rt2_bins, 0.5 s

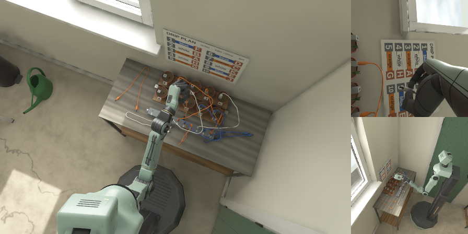R 689 -29 281, 72 -56 -41, 69 51 51, 0, tips 24 42 128, 25 67 131, 8 54 76, -13 52 67. Base. Camera 231 -148 1519, 22 10 -97, 38 -92 0

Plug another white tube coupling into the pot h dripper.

0 143 135 81 74 164 152 255 128 128 128 128 128 128 128 128 128 128 128 128 128 128 128
